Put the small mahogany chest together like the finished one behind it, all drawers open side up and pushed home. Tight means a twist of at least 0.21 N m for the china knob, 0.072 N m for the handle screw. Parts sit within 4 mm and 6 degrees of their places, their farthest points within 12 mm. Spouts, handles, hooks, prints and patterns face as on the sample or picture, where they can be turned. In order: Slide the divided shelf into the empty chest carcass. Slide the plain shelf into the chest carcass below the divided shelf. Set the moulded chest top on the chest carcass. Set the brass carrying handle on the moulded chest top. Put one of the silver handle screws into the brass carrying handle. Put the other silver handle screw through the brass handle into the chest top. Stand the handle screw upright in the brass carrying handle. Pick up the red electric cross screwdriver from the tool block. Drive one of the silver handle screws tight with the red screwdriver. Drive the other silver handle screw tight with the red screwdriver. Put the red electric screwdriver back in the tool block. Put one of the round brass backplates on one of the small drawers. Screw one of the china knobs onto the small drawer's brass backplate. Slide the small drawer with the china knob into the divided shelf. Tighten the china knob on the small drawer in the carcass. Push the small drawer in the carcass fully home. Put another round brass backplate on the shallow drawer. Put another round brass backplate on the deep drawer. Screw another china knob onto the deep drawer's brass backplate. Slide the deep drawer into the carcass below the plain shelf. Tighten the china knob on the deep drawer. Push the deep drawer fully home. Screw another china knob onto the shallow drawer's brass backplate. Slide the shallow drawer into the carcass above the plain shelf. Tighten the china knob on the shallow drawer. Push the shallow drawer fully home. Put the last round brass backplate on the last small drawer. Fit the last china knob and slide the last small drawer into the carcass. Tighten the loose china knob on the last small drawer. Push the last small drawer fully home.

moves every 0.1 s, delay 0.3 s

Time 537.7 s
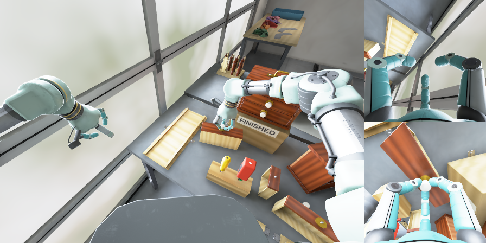C547 R553649376499600501600500503018t500484646i515508646m485509646e586555322 L424614339512595529415525454043t500530632i526486632m475485632e367572275 E496547

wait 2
Rt500508496i489494495m510493495
Rt500501500i499500500m501500500
Rt500499500i501501500m499501500
Rt500498500i502501500m498501500
Rt500497499i503502499m497502499
Rt500497500m497502500
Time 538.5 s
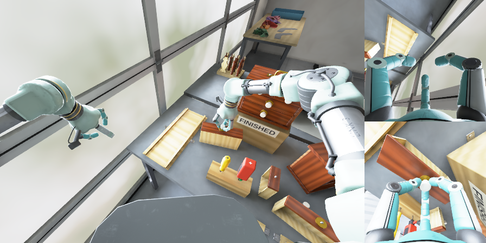C548 R553648376500600501599500489022t500482646i517509647m484510646e585555322 L424614339512595529415525454043t500530632i526486632m475485632e367572274 E496547

Rm498501500
Rt500498500i501501500
R500498499t500498500i501501501m499500501
R500497499m498501501
R500497499500488500500
R500497499500467500500t500499500
R501498498500447499500
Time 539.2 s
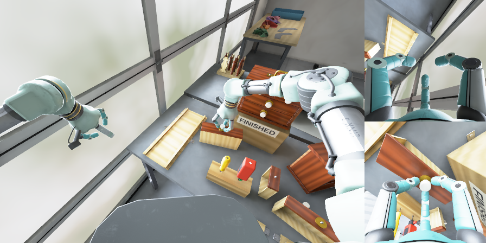C548 R553649376500600501599500489030t500477646i520512646m480512646e585555322 L424614339512595529415525454043t500530632i526486632m475485632e367572274 E496547

R501499498500436499500
R501499498500433499500e501512499
R501499499500432500500
R501499499500431500500
R501499499500431500500
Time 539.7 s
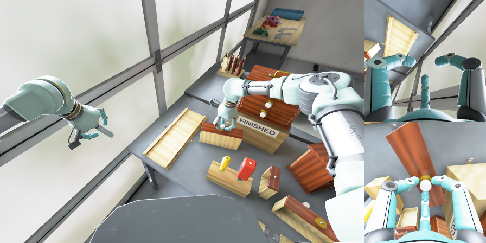C548 R553648376500600500578499562031t500476646i521512647m480512647e587559321 L424614339512595529415525454043t500530632i526486632m475485632e367572274 E496547

R500499498500431500500
R501498499500432500500
R501499498500432499500
R501499499500432499500
R500499498500431500500e498510500
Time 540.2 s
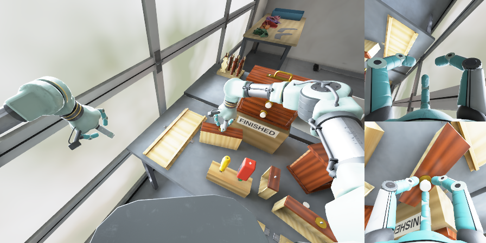C548 R553649376500600500491500600031t500476646i521512647m480512647e589564320 L424614339512595529415525454043t500530632i526486632m475485632e367572274 E496547

R500498499500431500500
R500499498500431500500
R500499499500432500500
R500499499500432500500
R501498499500432500500
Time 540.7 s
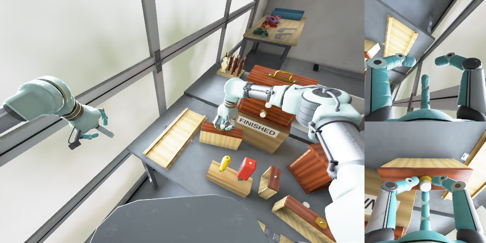C548 R553648376500600500411500547031t500476646i521512647m480512647e590567319 L424614339512595529415525454043t500530632i526486632m475485632e367572274 E496547

R501498498500431500500
R501498498501431499500e497508501
R500499498501443500500
R500499499500464500500
hold
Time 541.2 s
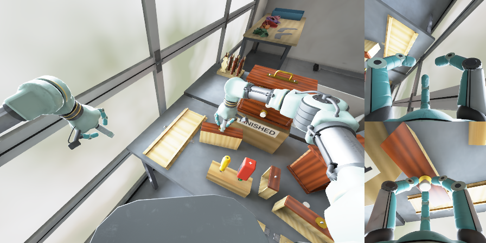C548 R553648376500600500408500460031t500476646i521512647m480512647e591572318 L424614339512595529415525454043t500530632i526486632m475485632e367572274 E496547

R500499499500496500500
hold
hold
Rt500503500i496498500m504498500
R501498499t500510500m504497500
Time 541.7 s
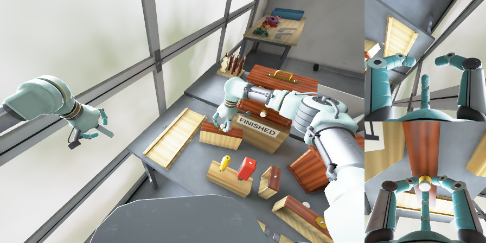C548 R553648376500600500425500434031t500476646i521512647m480512647e591572318 L424613339512595529415525454043t500530632i526486632m475485632e367572274 E496547

Rt500507501i495498500m504497500
Rt500502500i495497500m504497500
Rt500497500i500499500m505497500
Rt500506497i495497497m505497497
Rt500514495i487493493m513494493
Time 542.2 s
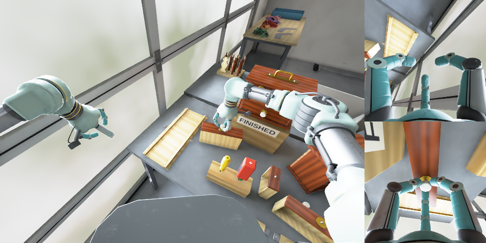C548 R553648376500600500425500434022t500481647i516510647m483509647e591572318 L424613339512595529415525454043t500530632i526486632m475485632e367572274 E496547

Rt500515494i484491491m515492491
hold
Ri484490491m515491491
hold
Rm516491491
Rt500513494i483490490
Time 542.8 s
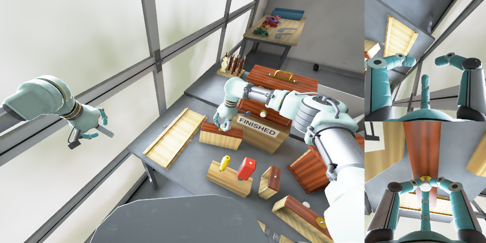C548 R553648376500600500425500434018t500484646i515510646m485509646e591572318 L424613339512595529415525454043t500530632i526486632m475485632e367572274 E496547

Rm516490490
R501499499500503500500i482489490m517490490
R501500499500522500500t500514493i482489489
R501501498500543500500m518490489
R500501498500560500500t500515493i481489489
R500502498500566500500t500516492i480489488m519489488
R500502498500568500500t500517491i478488487m520488487e493492505
R500502498500569501500
R500501498500569501500
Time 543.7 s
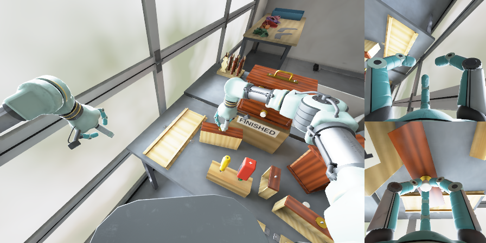C547 R553648376500600500401500485018t500484646i515509646m485509646e591571319 L424613339512595529415525454043t500530632i526486632m475485632e367572275 E496547

R500501498500569501500i479488487
R500501498500569500500
R500501498500569500500
R500501499500569500500
R500501499500568500500e492491504
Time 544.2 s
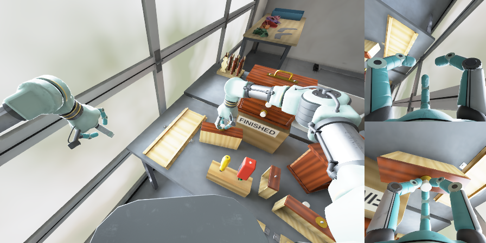C547 R553648376500600500434500575018t500484646i515509646m485509646e590567320 L424613340512595529415525454043t500530632i526486632m475485632e367572275 E496547

R500502499500568500500
R500502499500568500500
R500501499501569500500
R500502499501569500500
R501502499501569500500e491489504
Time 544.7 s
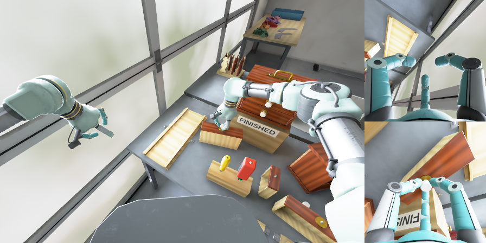C547 R553648376500600500516500599018t500484646i515509646m485509646e588562321 L424613340512595529415525454043t500530632i526486632m475485632e367572275 E496547

R501502499500569501500i478489487m520489488
R501501499500569501500
R501501499500565500500
R501500499500547500500
hold
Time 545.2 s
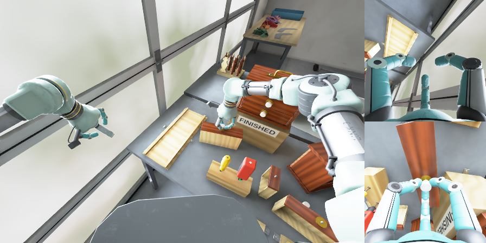C547 R553648377500600500592500540018t500484646i515510646m485509646e586557322 L424613340512595529415525454043t500530632i526486632m475485632e367572275 E496547

R502499499
hold
hold
Rt500509496i489494495m511494495
Rt500501500i499500500m501500500
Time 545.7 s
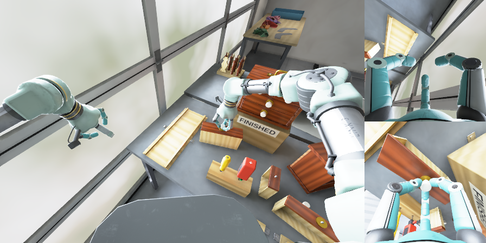C547 R553648376500600500599500490018t500484646i515510646m485509646e585555322 L424613339512595529415525454043t500530632i526486632m475485632e367572275 E496547

Rt500499500i501501500m499501500
Rt500497500i502501500m498501500
Rt500497499i503502499m497502499
Rt500495500i504502500m496502500
Rt500495500i503501500
hold
R500498498
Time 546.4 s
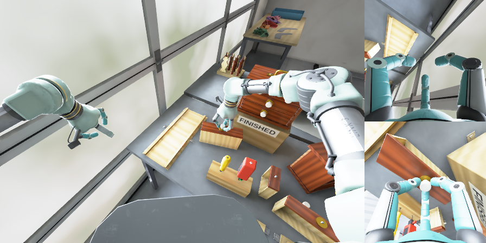C548 R553648376500600500600500490027t500479646i519512646m481511646e585555322 L424613339512595529415525454043t500530632i526486632m475485632e367572274 E496547

R500497498
R500497498500489500500
R501498499500467500500
R501499499500447500500
R501499499500436500500
R501499498500433499500e501512499
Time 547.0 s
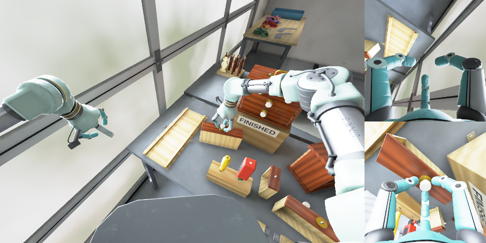C548 R553648376500600500600500496032t500476646i520512646m480512646e586556322 L424613339512595529415525454043t500530632i526486632m475485632e367572274 E496547

R501498498500432499500
R500499498500431500500
R500499499500431500500
R501499499500431500500
R501498499500431500500
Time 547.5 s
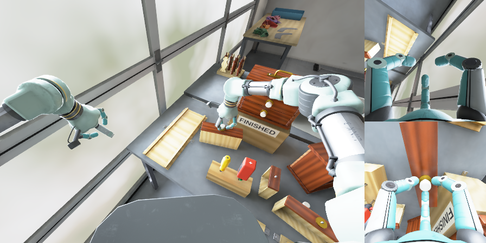C548 R553648376501600500564499577032t500476646i520512646m480512646e588560321 L424613339512595529415525454043t500530632i526486632m475485632e367572274 E496547

R501499498500432500500e499512500
R500499498500432500500
R500499498500432500500
R500498499500431500500
R501498499500431499500
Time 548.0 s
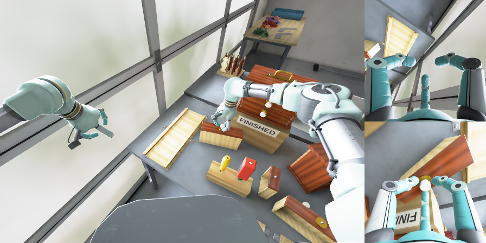C548 R553648376500600500461500592032t500476646i520512646m480512646e590565320 L424613339512595529415525454043t500530632i526486632m475485632e367572274 E496547

R501499499500431499500
R501499499500431500500e496508501
R500499498500431500500
R500498499500431500500
R500498498500432500500
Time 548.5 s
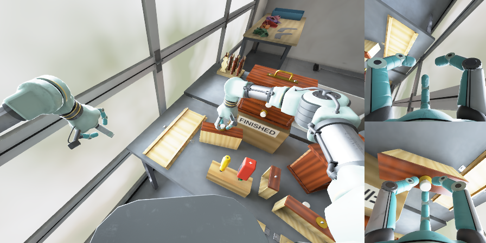C548 R553648376501600500404500527032t500476646i520512646m480512646e590570319 L424613339512595529415525454043t500530632i526486632m475485632e367572274 E496547

R501499499500444500500
R501499498500465500500
R501499499500484500500
hold
hold
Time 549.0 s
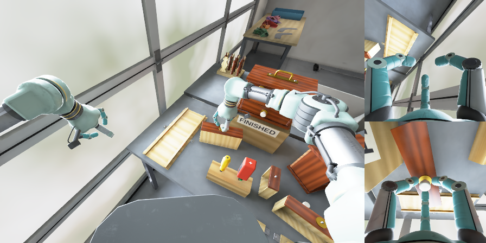C548 R553648376500600500423500436032t500476646i520512646m480512646e591573318 L424613339512595529415525454043t500530632i526486632m475485632e367572274 E496547

hold
Rt500504500i497498500m503498500
Rt500510500i492495500m504498500
Rt500504500i496497500m504498500
R500498499t500505500i496497500m504498500
Rt500499500i500500499m504497500
